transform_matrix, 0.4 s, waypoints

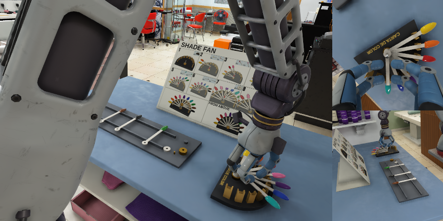R 726 -195 54, 0 0 -100, 87 -49 0, 13, tips 18 -15 130, 18 15 130, -18 14 131, -18 -15 131. Base. Camera 267 -215 437, 76 45 -48, 54 -84 6
matrix: 0.493 0.870 -0.004 0.726 0.870 -0.493 -0.001 -0.195 -0.003 -0.003 -1.000 0.054; gripper: 0.013; thumb: 0.018 -0.015 0.130; index: 0.018 0.015 0.130; middle: -0.018 0.014 0.131; ring: -0.018 -0.015 0.131
base: 0.000 0.000 0.000

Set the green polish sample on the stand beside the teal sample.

matrix: 0.252 0.968 -0.004 0.728 0.968 -0.252 0.006 -0.156 0.005 -0.006 -1.000 0.081; thumb: 0.018 -0.014 0.130; index: 0.018 0.014 0.130; ring: -0.018 -0.014 0.131
